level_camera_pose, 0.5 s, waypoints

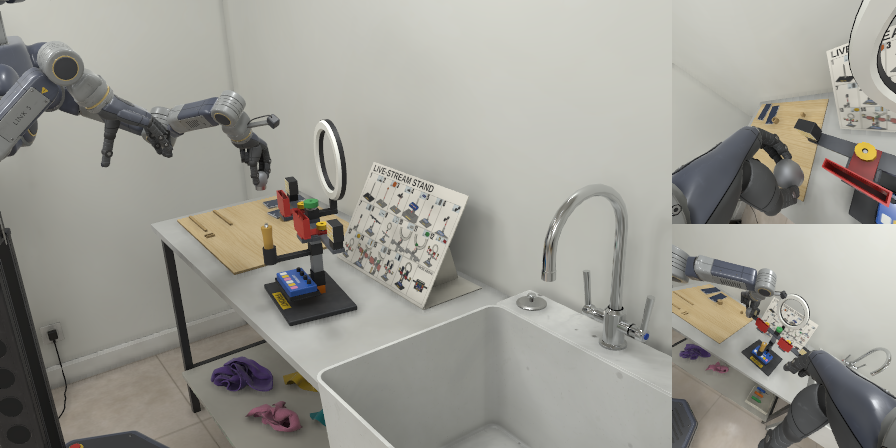R -428 334 1340, -10 98 15, 83 0 56, 96, tips 15 -12 123, 21 101 126, 4 107 125, -12 107 122, -29 104 102. L -242 523 1756, -1 100 0, -24 0 -97, 33, tips 15 -22 124, 24 -70 125, 7 -71 125, -11 -43 56, -22 -42 51. Base. Camera 828, -3 36 93, 100 8 0
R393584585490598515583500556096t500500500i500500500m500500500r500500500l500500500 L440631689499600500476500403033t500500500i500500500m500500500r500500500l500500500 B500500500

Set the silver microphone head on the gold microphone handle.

R393583585491598514583500556096i500504499 L439631689499600500476500403019t501486497i499506499m500507498l501501501 B489436416
